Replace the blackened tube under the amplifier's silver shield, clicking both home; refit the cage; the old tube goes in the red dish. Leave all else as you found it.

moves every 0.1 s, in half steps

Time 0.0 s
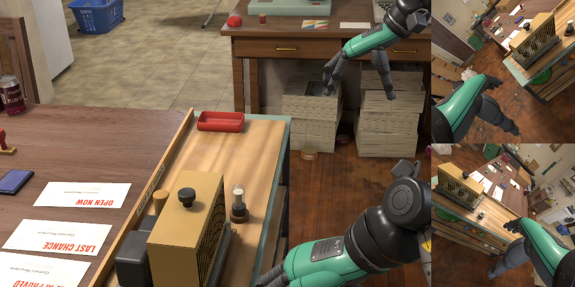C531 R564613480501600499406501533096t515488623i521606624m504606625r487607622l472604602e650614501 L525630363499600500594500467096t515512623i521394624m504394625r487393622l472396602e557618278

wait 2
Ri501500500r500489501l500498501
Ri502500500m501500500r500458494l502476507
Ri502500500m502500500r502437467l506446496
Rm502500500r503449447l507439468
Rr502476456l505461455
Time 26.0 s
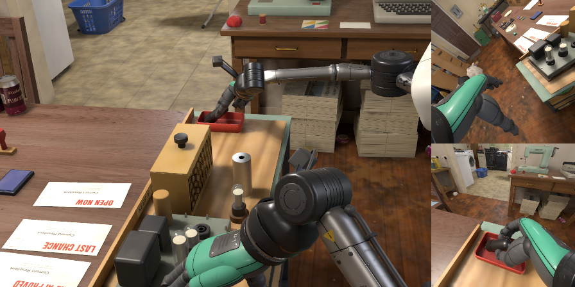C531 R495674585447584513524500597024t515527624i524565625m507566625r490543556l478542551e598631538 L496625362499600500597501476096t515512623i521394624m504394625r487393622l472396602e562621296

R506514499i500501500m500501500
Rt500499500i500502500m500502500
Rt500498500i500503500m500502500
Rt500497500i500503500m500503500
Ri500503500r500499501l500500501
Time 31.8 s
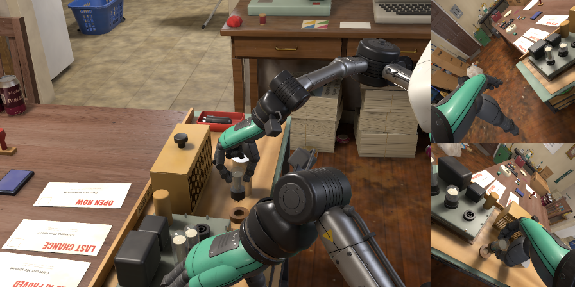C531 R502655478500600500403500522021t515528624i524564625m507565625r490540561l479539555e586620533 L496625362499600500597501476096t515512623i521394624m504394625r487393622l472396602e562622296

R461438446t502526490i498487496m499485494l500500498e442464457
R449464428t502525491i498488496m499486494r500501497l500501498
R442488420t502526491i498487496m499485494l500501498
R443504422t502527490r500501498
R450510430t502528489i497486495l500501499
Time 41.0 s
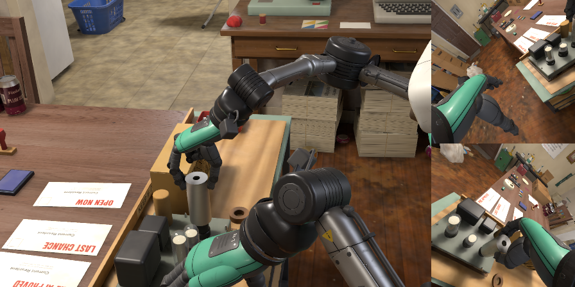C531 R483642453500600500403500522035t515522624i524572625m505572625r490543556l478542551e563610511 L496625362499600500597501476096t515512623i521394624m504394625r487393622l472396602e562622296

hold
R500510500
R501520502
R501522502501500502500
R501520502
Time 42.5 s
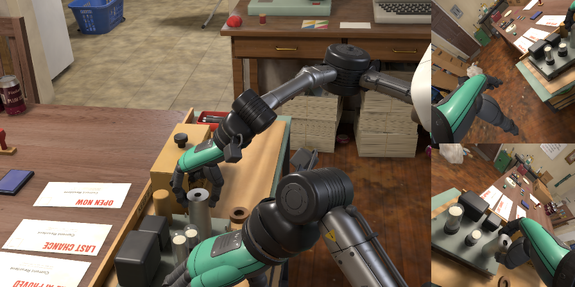C531 R483653453497600500403497522034t514522624i524572625m505572625r490543556l478542551e563615513 L497625362499600500597501476096t515512623i521394624m504394625r487393622l472396602e562622296

R500508500
R500492500
R500490500
hold
hold
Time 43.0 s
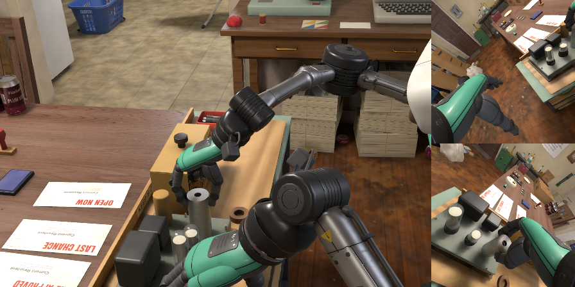C531 R483653453499600500402499522035t514522624i524572625m505572625r490543556l478542551e563615513 L496625362499600500597501476096t515512623i521394624m504394625r487393622l472396602e561622296

hold
R500496500t502524493i498488497m500489496
R502500499t501508498i499496499m500496499
Rt500499500i500501500m500501500
Rt500499500i500501500m500501500
Rt500499500i500502500m500502500
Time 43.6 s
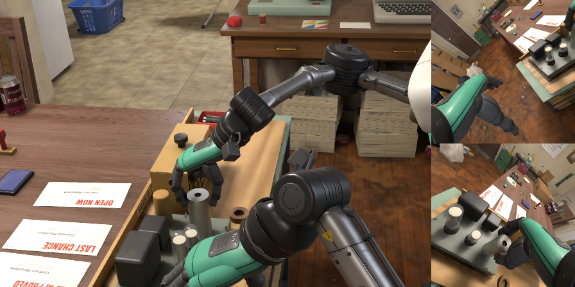C531 R483653453499600500403499522039t514520624i524574625m505574625r490543556l478542551e563615513 L496625362499600500597501476096t515512623i521394624m504394625r487393622l472396602e562622296

R500494500t500498500i500502500m500502500
R500464500t500494500i500505500m500505500r500499501l500499501
R500432504t501496500m501504500r500499502
R496424528i500502500m501502500r500498506l501498505
R489434557t501500500i499499500r500499504l500500504
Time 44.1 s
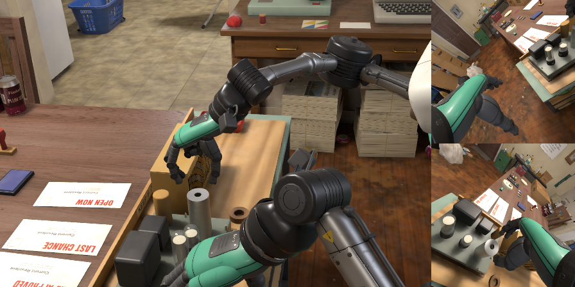C531 R482639457499600500402499522048t515515624i524578625m506578625r490541560l478540554e564610512 L496625362499600500597501476096t515512623i521394624m504394625r487393622l472396602e562622296

R481462583l500499503
R479488598t500501500m500499500r500500502l500500502
R477500604
R477498604r500500502l501500502
R476498602r500500502
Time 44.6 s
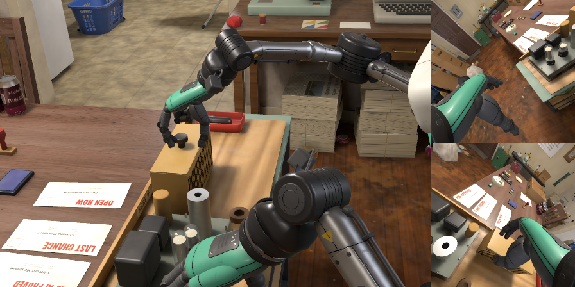C531 R477636484499600500402500522046t515516624i523577625m506577625r490541563l478540557e571612520 L496625362499600500597501476096t515512623i521394624m504394625r487393622l472396602e562622296

R478500601500500500500r500500502l500500502
R479502598r500500502
R479506591r500500502l500500501
R486514564
R492520535l501499501
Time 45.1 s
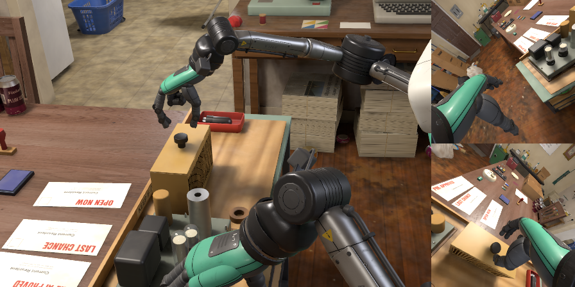C531 R472639506500600499402500522046t515516624i523577625m506577625r490541566l478540559e574614524 L496625362499600500597501476096t515512623i521394624m504394625r487393622l472396602e562622296

R496516514
R500510504
hold
hold
R500500500
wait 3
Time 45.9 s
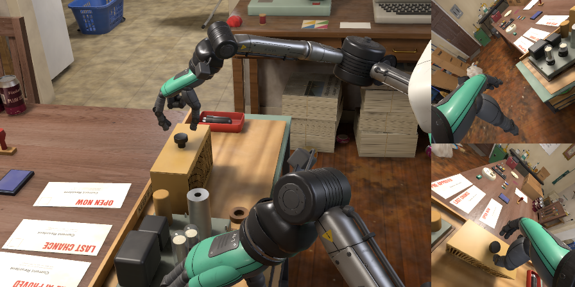C531 R472641508500600500402500522046t515516624i523577625m506577625r490541566l479539560e575616525 L496625362499600500597501476096t515512623i521394624m504394625r487393622l472396602e562622296

R502522499
R502546499t500503500i500497500m500497500
R500554500499500498500t500508500i500492500m500492500
R500544500t500512500i500488500m500488500
R500526500t500511500i500488500m500488500
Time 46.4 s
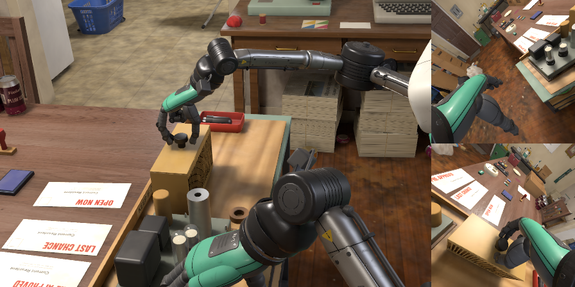C531 R472651507500600500402501522032t515523624i523570625m506570625r490541566l479539560e576620526 L496625362500600500597500476096t515512623i521394624m504394625r487393622l472396602e562622296

Rt500510500i500495500m500495500
Rt500503500i500495500m500495500
Rt500500499i500498499m500499499
R500502500t500506498i499494499m500496499r500500498l500500498
Rt501513496i499493497m500494497r500500497
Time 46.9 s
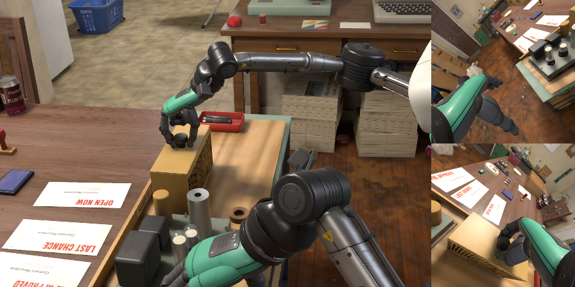C531 R472652507500600499402501522019t515528624i524563625m506562625r490541566l479539559e576620527 L496625362499600500597501476096t515512623i521394624m504394625r488393622l472396602e562622296

R502496499t501516496i499492498l501500497
R500472500i499492498m500494498r500500497l501501497
R500442500i499492498r500500497
R502410499m500494498l501500498e492460486
R502394499i499491497r500500497l500500498e487448478
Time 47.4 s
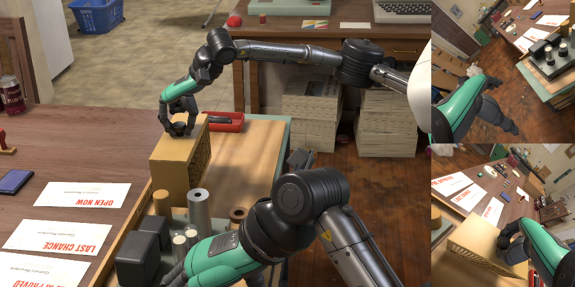C531 R472641508501600499403501522016t515531624i524562625m506561625r490541561l479540555e575616525 L496625362500600500597500476096t515512623i521394624m504394625r487393622l472396602e562622296

R502386499
R501388497503500501500t502514496r500501497l500500498
R503392489
R504396472i498492498r500501498l500501498
R508420442
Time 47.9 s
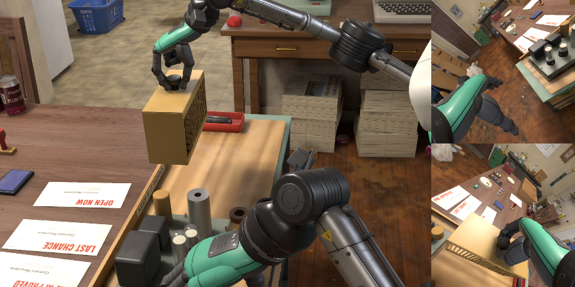C531 R472612505501600500402501522016t515531624i524562625m506561625r490541558l479540553e570602516 L496625362500600500597500476096t515512623i521394624m504394625r487393622l472396602e562621296

R511446417
R514472401r499501499l500501499
R514486394
R515494391
R515496391
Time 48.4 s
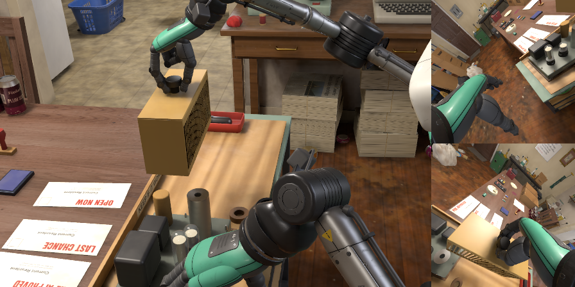C531 R475605478500600500402500522016t515531624i524562625m506561625r490542556l478541551e566596507 L496625362500600500597500476096t515512623i521394624m504394625r487393622l472396602e562621296

R515496391
R514494394
R514494394
R514498394
R513516404
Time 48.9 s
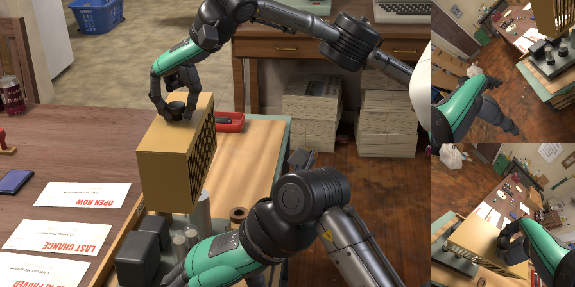C531 R478604449500600500402500522016t515531624i524562625m506561625r490542556l478541551e561592494 L496625362499600500597500476096t515512623i521394624m504394625r487393622l472396602e562621296

R511538420
R507562452
R503580482
R501588497
R503584501497500499500
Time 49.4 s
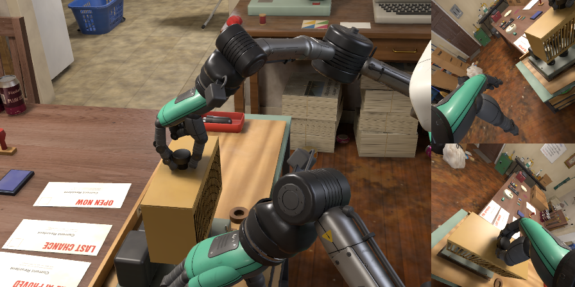C531 R479622437500600500403500522016t515531624i524562625m506561625r490542556l478541551e557599493 L496625362500600500597500476096t515512623i521394624m504394625r488393622l472396602e562621296

R503564501
R502542499
R502524499
R501512502
R501502502
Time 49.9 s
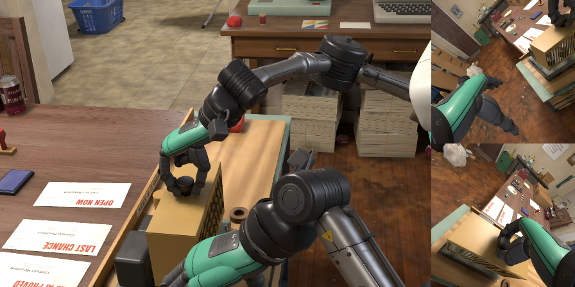C531 R479634437500600500402500522016t515531624i524562625m506561625r490542556l478541551e557604497 L496625362499600500597501476096t515512623i521394624m504394625r488393622l472396602e562621296

hold
Rt503514496r500501499
hold
hold
R500504500500504500500
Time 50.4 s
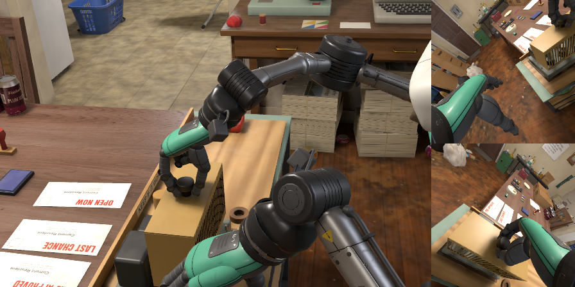C531 R479634437500600499403501522016t516531624i524562625m506561625r490543556l478541551e557604497 L496625362499600500597500476096t515512623i521394624m504394625r487393622l472396602e562621296

R501512502501506502500
R501518502
R501520502498502501500
R502520499
R502518499
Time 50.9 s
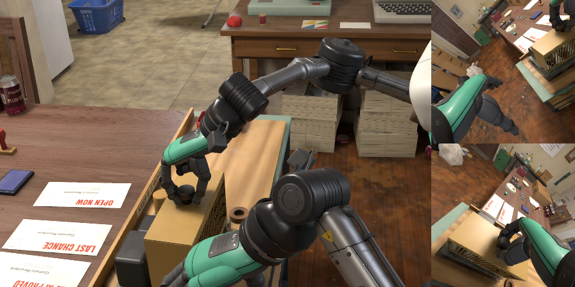C531 R479639437500600499403500525016t516530624i524562625m506561625r490543556l478541551e557606498 L496625362500600500597500476096t515512623i521394624m504394625r487393622l472396602e562621296

R502510499
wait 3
Rt500507498i499495499m500497499
R502498499t500499500i500499500m500499500
Ri500501500m500501500
Rt500499500i500502500m500502500
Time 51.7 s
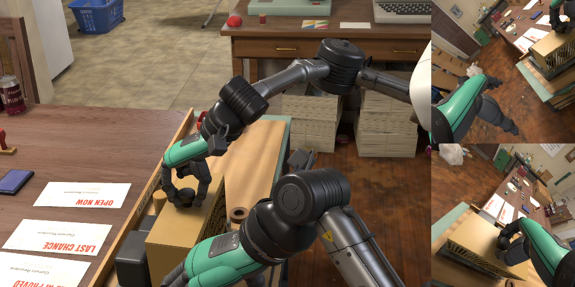C531 R479640437500600499403500525019t516529624i524563625m506562625r490543556l478541551e556607498 L496625362500600500597500476096t515512623i521394624m504394625r487393622l472396602e562621296

Rt500499500i500503500m500503500
Rt500497500i500503500m500503500
Rt500490500i500510500m500511500r500499504l500500502
R500492500t500485500i500516499m500518499l500499503
R501464502t499485501i500516500m500517500r500498507l501498506
R505434504t499491500i500509500m500509500
